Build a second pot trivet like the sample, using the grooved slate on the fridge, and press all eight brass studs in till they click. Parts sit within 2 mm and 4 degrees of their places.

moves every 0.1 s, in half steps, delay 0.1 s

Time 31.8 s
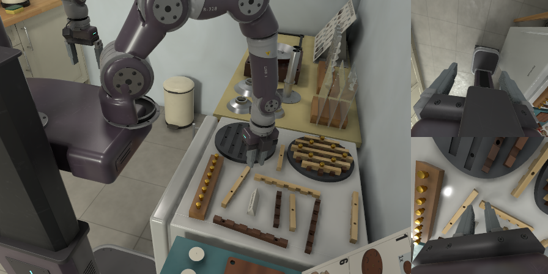C539 R544661423501600501593499536025e520538418 L402619503500600501596500473094e385507463

R483498414498462500500
R483498416498460500500
R483498416498460500500
R485498414498462500500
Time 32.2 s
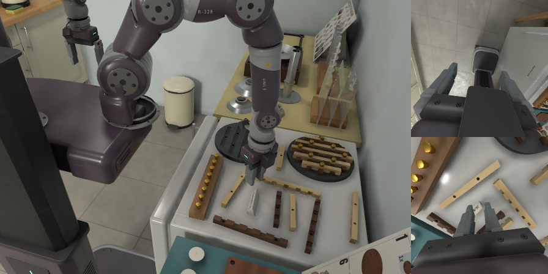C539 R541661405501600501580499561025e521537405 L402619503500600501596500473094e385507463

R485498414500462500500
R483498414500462500500
R483498416498460500500
R483502418498462500500
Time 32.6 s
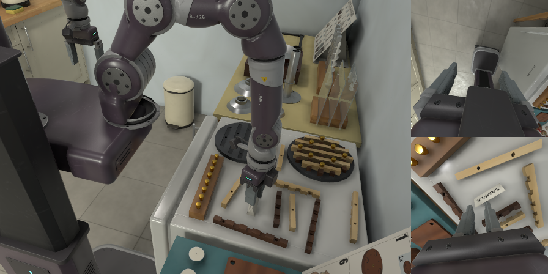C539 R538661387501600501560498580025e519536392 L402619503500600501596500473094e385507463

R486506424498466502500
R489518438498474502500
R493526457498480500500
R496528477
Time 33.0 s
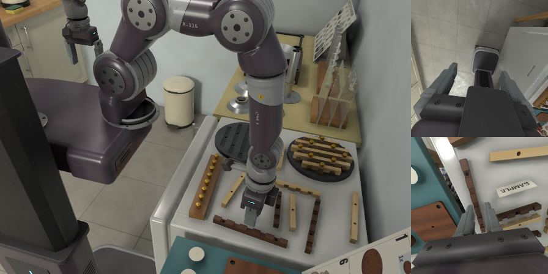C539 R536662374500600501542499591025e518539381 L402619503500600501596500473094e385507463

R497522492498496500500
hold
R498502500
hold
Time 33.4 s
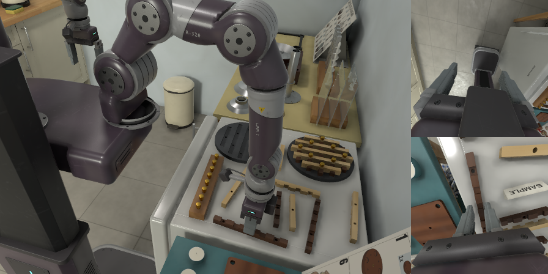C539 R536667371500600500538500593025e519543378 L402619503500600501596500473094e385507463

hold
R498504502
R498510502
R498516502
R500518502
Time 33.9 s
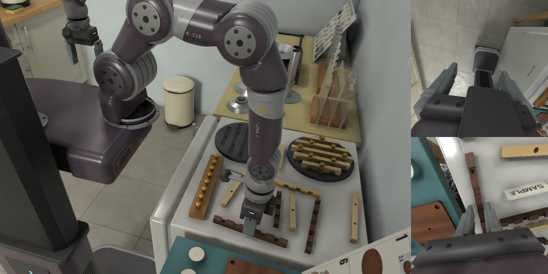C539 R536669372500600500538500593025e519544378 L402619503500600501596500473094e385507463

R498516502
R498510500
R498504500
hold
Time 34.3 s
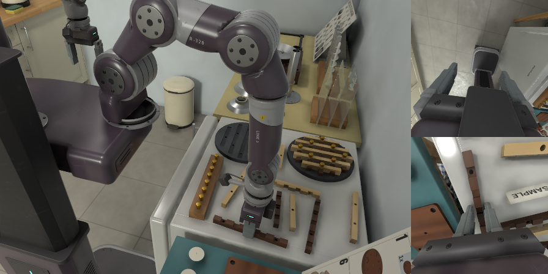C539 R536672372500600500538500593025e520547378 L402619503500600501596500473094e385507463

hold
R498498500500498498476
hold
R498498500500500500500
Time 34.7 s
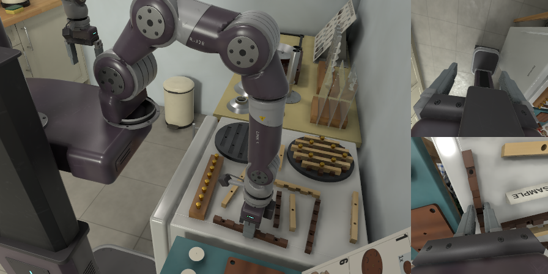C539 R536672372500600500537500593013e520547378 L402619503500600501596500473094e385507463

hold
hold
hold
R498488500
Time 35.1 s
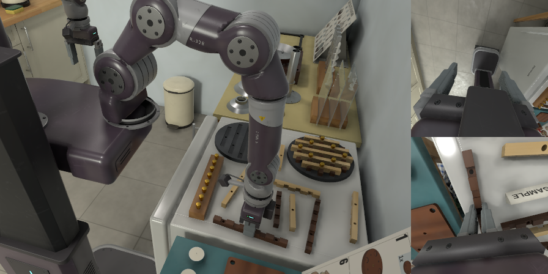C539 R536672372500600500537500593014e521547378 L402619503500600501596500473094e385507463

R498474500
R498456504500502500500
R499444510500504500500
R501446524500512500500
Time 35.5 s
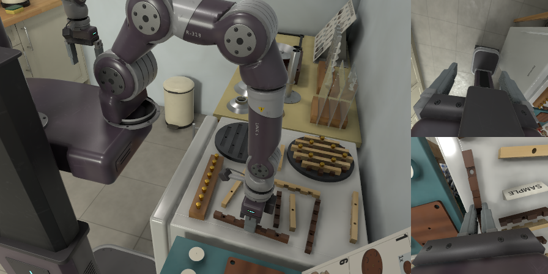C539 R536666372500600500538500592014e519543379 L402619503500600501596500473094e385507463

R502458540500520498500
R503476561500526498500
R504490573500532498500
R505496579500536498500
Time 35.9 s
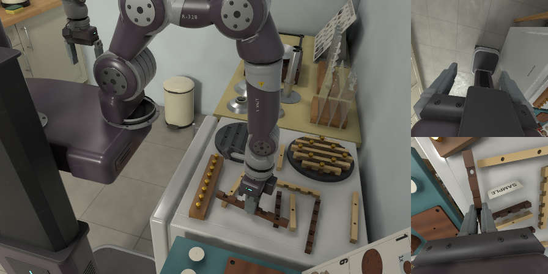C539 R536659380501600499549500587014e517535386 L402619503500600501596500473094e385507463

R505498581500538496500
R505498583500538496500
R503498583502536496500
R503500583502536496500
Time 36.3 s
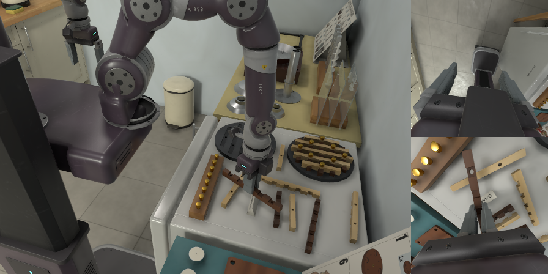C539 R538659399503600498573499569014e517534399 L402619503500600501596500473094e385507463

R505500581502538496500
R503500581500538496500
R503498583502536496500
R503498583502536496500
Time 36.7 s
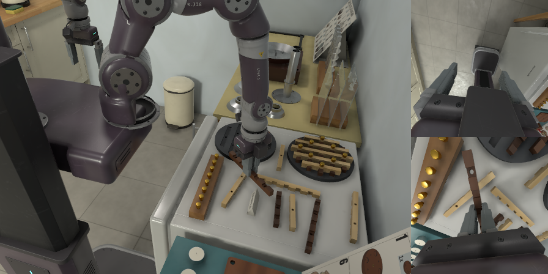C539 R539659414505600497586497550014e514535411 L402619503500600501596500473094e385507463

R505500581502538496500
R505500581502538496500
R503500581502536496500
R503498581502536496500
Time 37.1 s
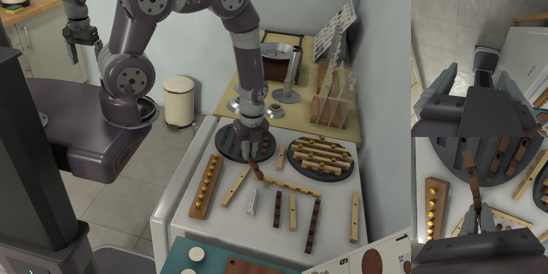C539 R541659433507600496597494522014e511538422 L402619503500600501596500473094e385507463

R505498581502538496500
R505498581504538496500
R505500579505536494500
R504502577505534494500
